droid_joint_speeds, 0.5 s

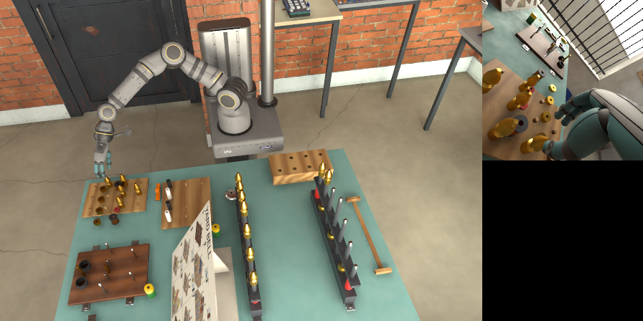R joints -65 -50 -124 86 -10 32 -58, 275 -496 98, 5 -13 -99, 95 -31 9, 32, tips 13 17 104, 21 62 105, 5 62 105. Torso joints 550. Base. Camera 1213 -54 1070, -68 4 -73, 11 99 -5

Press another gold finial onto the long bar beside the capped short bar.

[-0.02, -0.03, -0.01, -0.04, -0.01, 0.01, 0.01, 0.59, 0.000, 0.000, 0.000, 0.000, 0.000, 0.000, 0.000, 0.000, 0.000, 0.000, 0.000, 0.000, 0.000]
